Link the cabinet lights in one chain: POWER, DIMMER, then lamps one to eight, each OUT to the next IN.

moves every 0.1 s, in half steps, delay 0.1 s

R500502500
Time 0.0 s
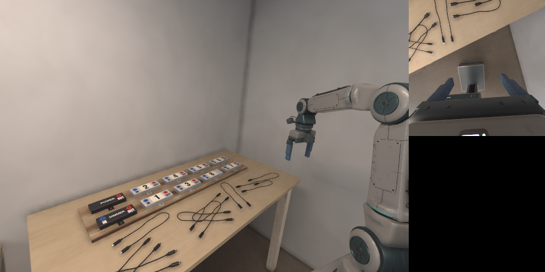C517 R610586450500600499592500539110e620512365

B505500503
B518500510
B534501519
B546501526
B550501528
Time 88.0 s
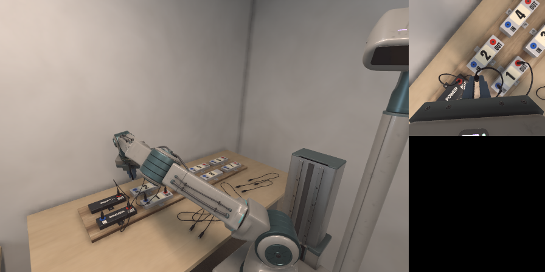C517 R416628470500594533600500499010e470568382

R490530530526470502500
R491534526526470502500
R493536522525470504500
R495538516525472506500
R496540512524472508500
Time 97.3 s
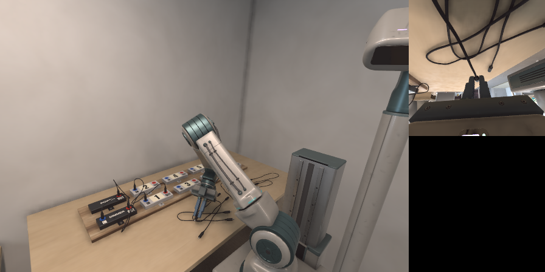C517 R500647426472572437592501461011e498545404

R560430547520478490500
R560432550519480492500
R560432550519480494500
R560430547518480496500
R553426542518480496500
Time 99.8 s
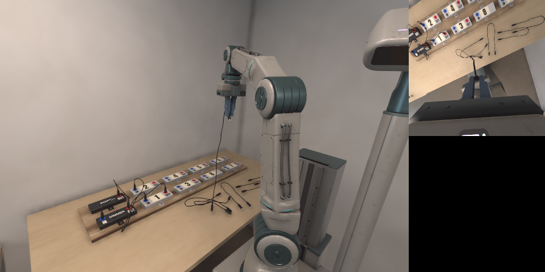C517 R528540449499600503593500536011e546511367

hold
hold
R500502500
hold
hold
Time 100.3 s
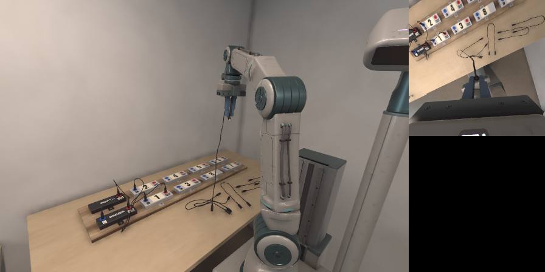C517 R528540449499600502593500536011e546511367

hold
hold
R493488512
R484474525
R475466536
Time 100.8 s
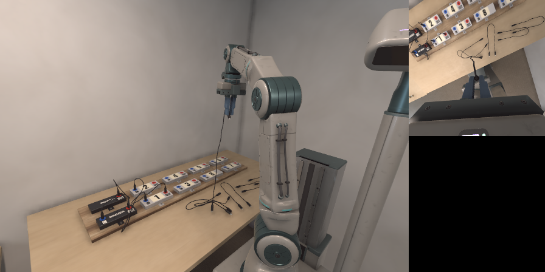C517 R527538451499600502593500536011e543512368

R477468538
R486476529
R488484519
R490488513
R492490514
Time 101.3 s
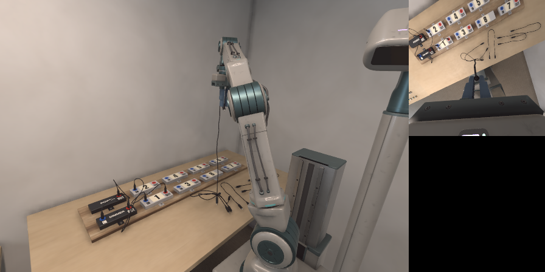C517 R522531458499600502593500536011e530517381

R494494515e509506524
R492492514e534498521
R496490509e548494519
R498492503e543494512
R497498500
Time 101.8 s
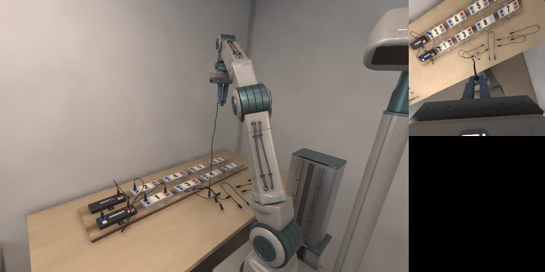C517 R521528462499600502594500535011e534517387

R496500499502498501500
hold
hold
hold
hold
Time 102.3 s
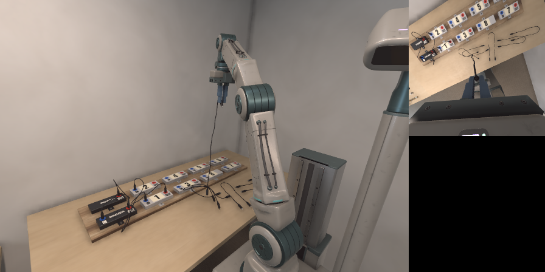C517 R521528462499600503593500536011e537517388

hold
hold
hold
R510514503
R521528506
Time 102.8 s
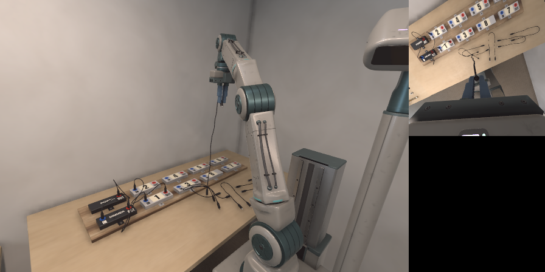C517 R521528462499600503593500536011e537517388

R533542510
R539550512
R545556514
R550554513
R554552515
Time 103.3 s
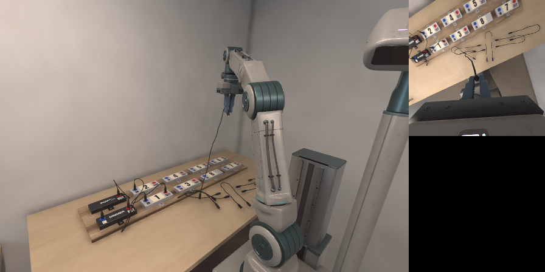C517 R530540465499600503593500536011e541515382

R555550516
R554550518
R554546518
R553544520
R552542524
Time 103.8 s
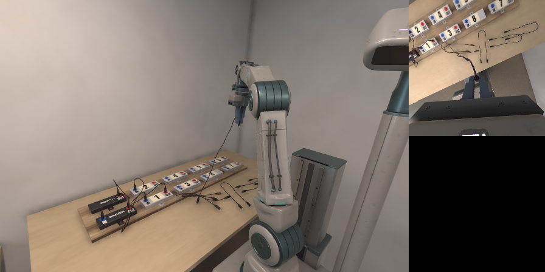C517 R544553469498600503593500536011e544514381

R554542528
R556540529
R556540529
R556538529
R558530529
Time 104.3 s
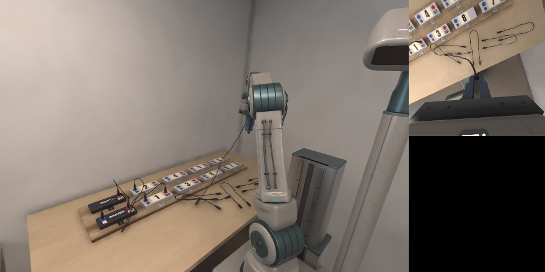C517 R559563476498600503593501536011e545516388

R562520531
R563512532
R563508532
R552506527500500497500
R537504520
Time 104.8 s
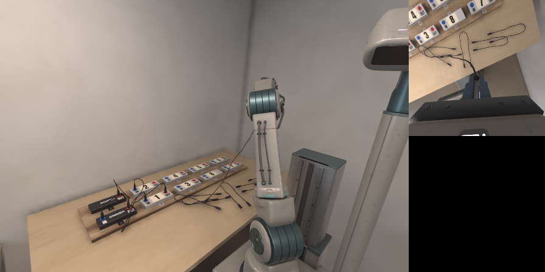C517 R575567485498600503593501536011e548521399

R517502510
R506502502
hold
hold
hold
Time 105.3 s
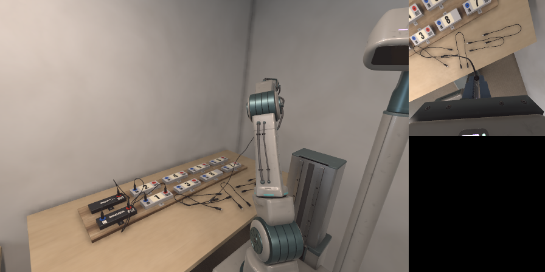C517 R579568487499600503593500536011e549523403

hold
hold
hold
hold
R497500498
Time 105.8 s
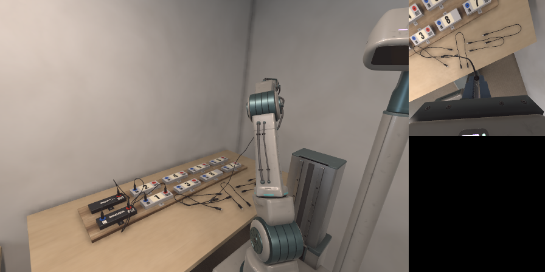C517 R578568487499600503593500536011e549523403

R488488493502498501500
R472474487502496501500
R452456477503492502500
R436444469503488502500
R429438462506486502500
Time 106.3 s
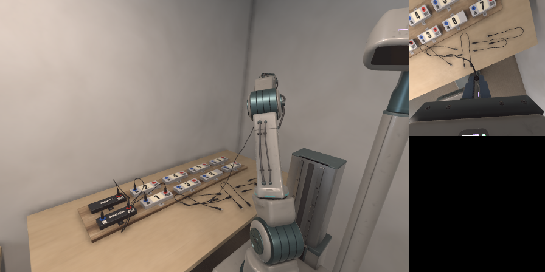C517 R571560483498600505592500540011e548521399

R426438459506486502500
R424440458506484505500
R420446457506482505500
R418454453506480505500
R416462449506480505500
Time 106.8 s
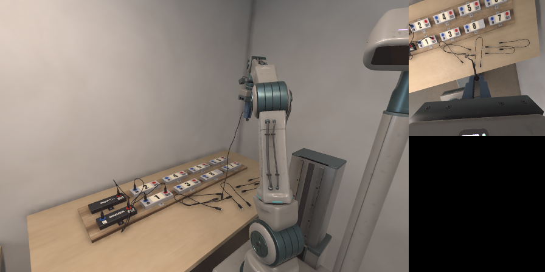C517 R551545472494599510585499553011e546515385

R416470445505482506500
R417480440504486505500
R417486438504488505500
R415490436505488504500
R416494435502488504500
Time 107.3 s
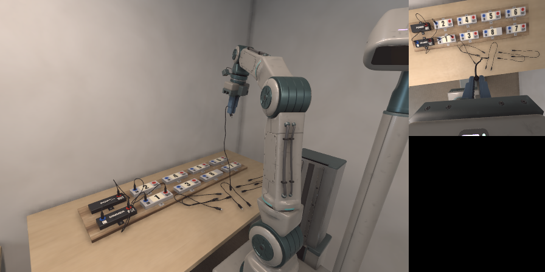C517 R529538457489598514576500565011e550511369

R416498432502490504500
R418500433502490504500
R416500432502490504500
R418502433502490504500
R418504433502492504500
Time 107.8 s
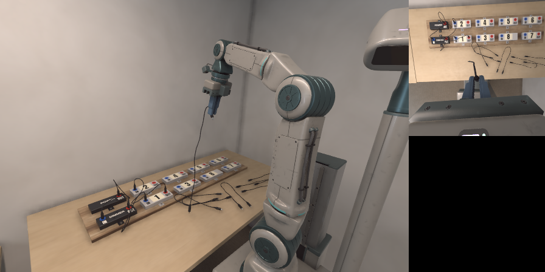C517 R507537439485598515570500571011e556510358

R419508432502492504500e506500479
R419510432502490504500
R419518432502488504500
R420526433502486504500
R425540436504486505500
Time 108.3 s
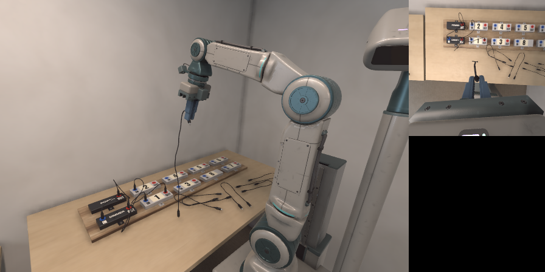C517 R486540420481597516563500578011e558510354

R432554444505484506500
R452574461504480508500
R472590484504480508500
R482598511504480508500
R482596534504482508500
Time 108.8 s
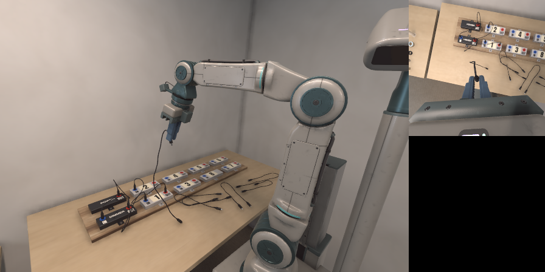C517 R473558410473595516550500587011e561510352

R476588555502484507500
R474580565504486505500
R470572573504488505500
R468566576504488505500
R467562580502490504500
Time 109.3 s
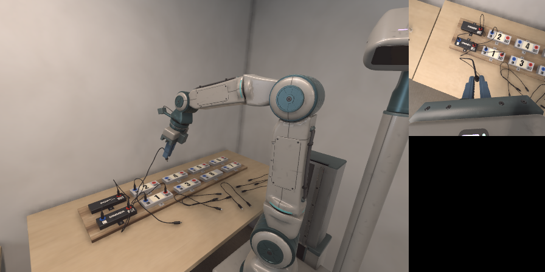C517 R466579426465593514537500593011e552510359

R466558585502490504500
R465556586504490505500
R465554584504490505500e440522567
R465554584502490504500e445528574
R465552584502490504500
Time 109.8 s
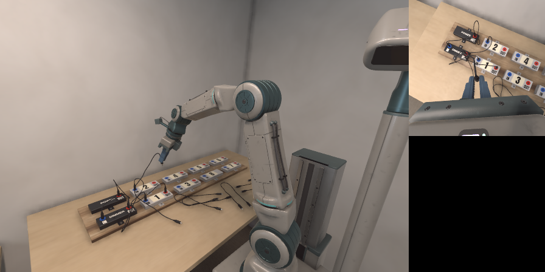C517 R456594448461591512528500596011e534514374

R464554585502490504500
R462552584502490507500
R465554584502488507500
R465552584502488507500
R465552584501486506500
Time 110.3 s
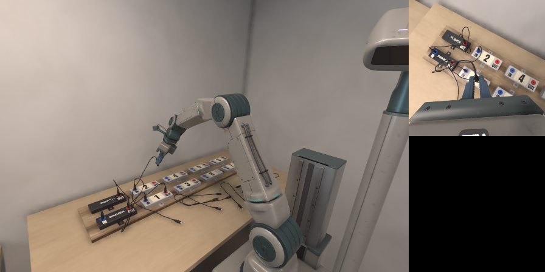C517 R447608470456589508518500598011e521525395

R465554584501484506500
R466560579501484508500
R468566573503482510500
R472576564501482508500
R476584552501482508500
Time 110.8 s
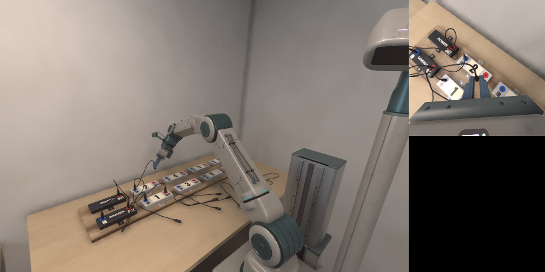C517 R438623491449586501503500600011e513545417

R484588535500482510500
R493580520501484508500
R498560509501490506500
R499536502
R498516499500498500500
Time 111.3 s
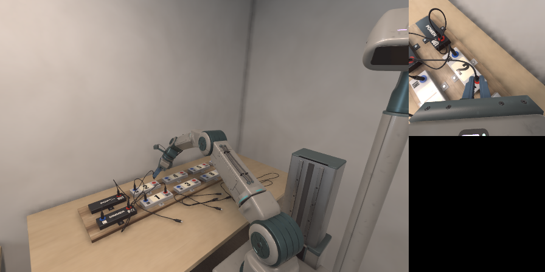C517 R435642498444583494490500600011e512564431

hold
hold
hold
hold
R500506500
R500510500
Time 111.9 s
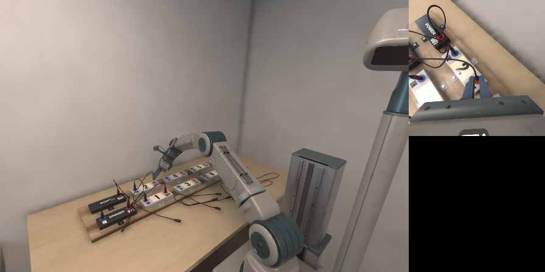C517 R434643498444583494489500599011e512565431

R500514500
R500514500
R500518500
R500520500
R500516500
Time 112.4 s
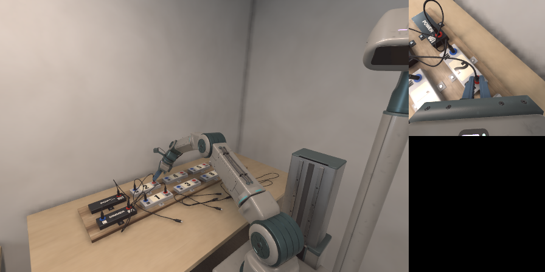C517 R434647498444583494489500599011e511567432

hold
hold
R498512499
R498516499
R498522499
R500526500
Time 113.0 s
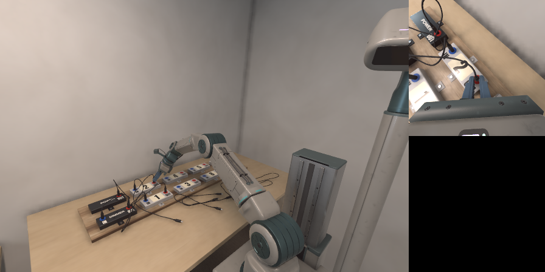C517 R434648498444582494489500599011e511567432

R500528500
R500528500
R500530500
R500528500
R500516500
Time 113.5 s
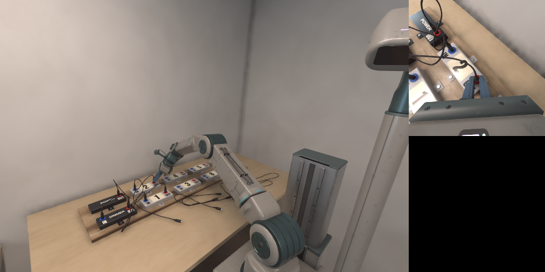C517 R434649498442582494490499599011e512568433

R500506500
R500500500
R501496498
hold
hold
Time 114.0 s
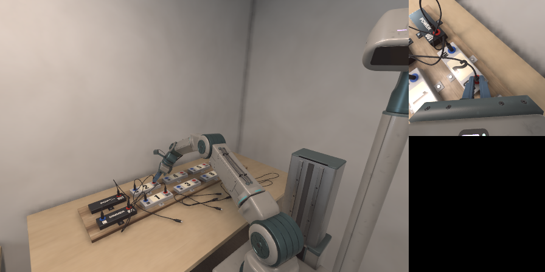C517 R434649498444583494490500599011e511568433

R501500498
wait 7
R500502500500500500515
hold
hold
R506490499
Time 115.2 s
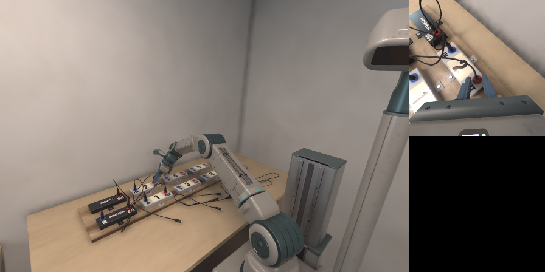C517 R434649498444583494490500599026e511568433

R516474499
R524460498501502496500
R528456496501504486500
R524454491501506476500
R525458484501508468500
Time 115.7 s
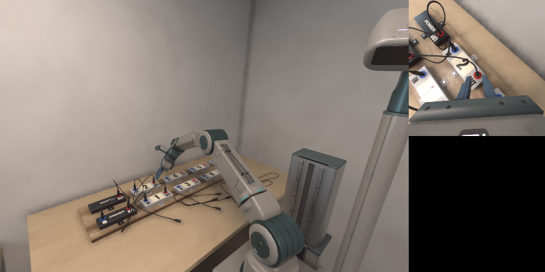C517 R439642498448585495491500600026e513562430

R525464476502508464500
R527470470502510464500
R529474462500510463500
R533478452500510463500
R535484444499510462500
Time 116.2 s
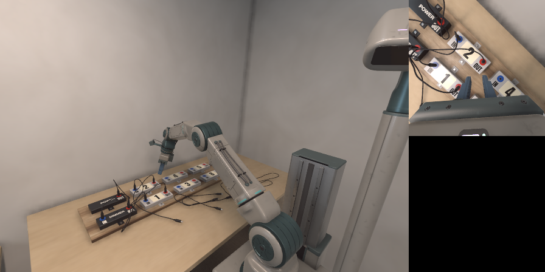C517 R446632491476597500499500600026e505553419

R535490436499510462500
R538498429498510463500
R540502423498510463500
R544510418496510462500
R543518412495510464500
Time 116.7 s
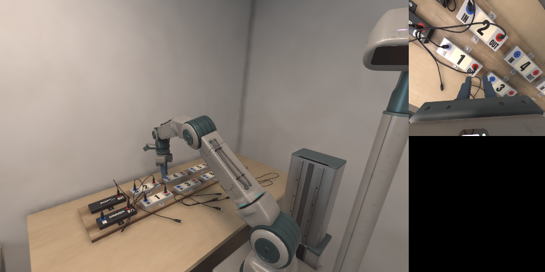C517 R456629474509600500508500600026e498546405

R544524408495508464500
R545528406493508462500
R543536410493510462500
R540544413492510464500
R538550419492510464500
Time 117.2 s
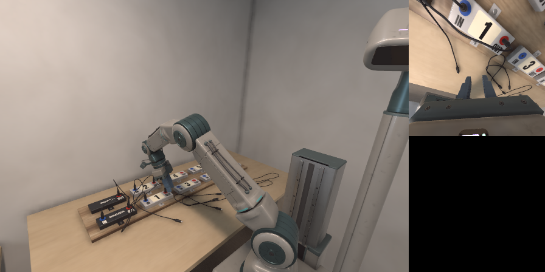C517 R467635451541591493516500599026e491543392

R535554426490510463500
R527558440490510463500
R522560454491510466500
R514552471492508471500
R506538485493506480500
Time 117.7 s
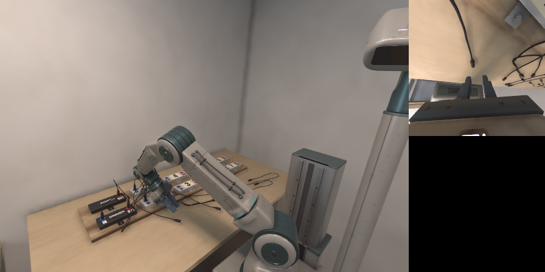C517 R476649433567572483525500597026e481554389

R501524496497504488500
hold
hold
hold
hold
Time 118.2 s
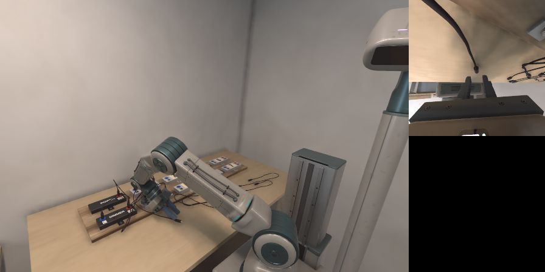C517 R477654431574564478528500596026e476562390

hold
hold
R500500500
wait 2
R500504500
R503512500
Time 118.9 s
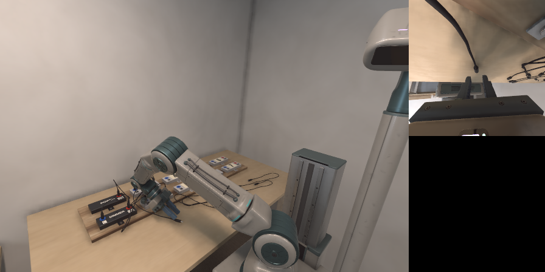C517 R477654431574564478528500596026e476562390

R507522498500498500500
R507526498
R504526498
R502522501
R500514500
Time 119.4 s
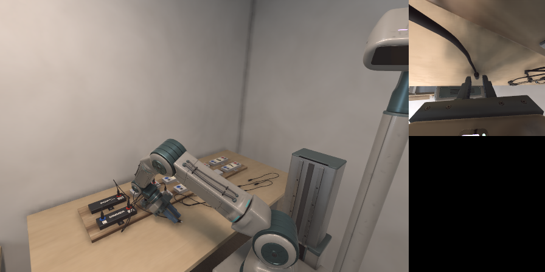C517 R478659431574564479527500596026e475564391

R500506500
hold
R500502500500500500493
hold
hold
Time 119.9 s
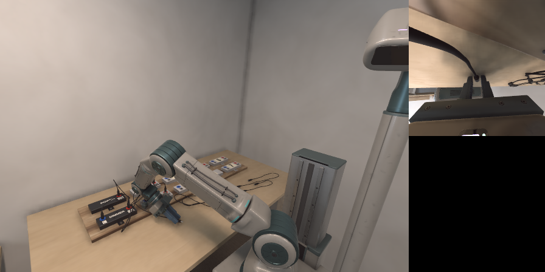C517 R478660431574564479527500596019e475565391

hold
R500504500500500500481
hold
hold
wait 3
R500488503501500506500
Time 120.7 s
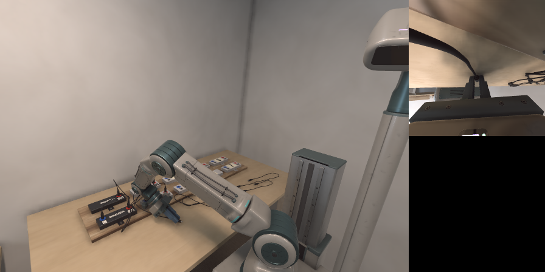C517 R478660431574564479527500596010e475565391

R501470506503498510500
R502454511506496519500
R498450519508496529500
R497450530509494534500
R497454538508494536500
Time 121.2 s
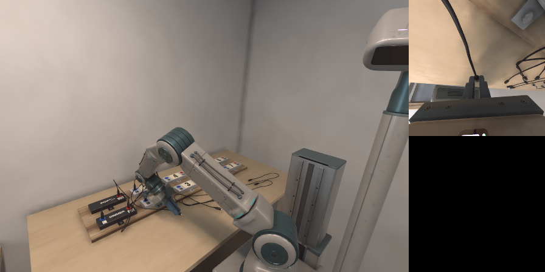C517 R477650434563576484525500597010e481553389

R496458545508494536500
R496462549508494536500
R496466555508494536500
R494472561508494536500
R494476565508494536500
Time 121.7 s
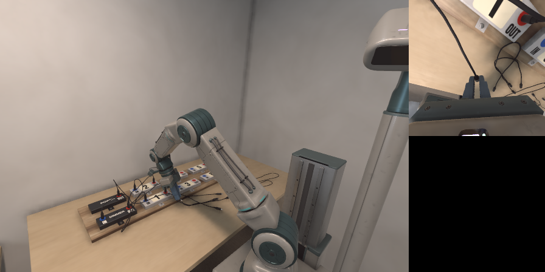C517 R476640447535593493519500598010e496538390

R495480566508494536500
R494482565507494538500
R494486568507494538500
R494492568505494536500
R494496568505494536500
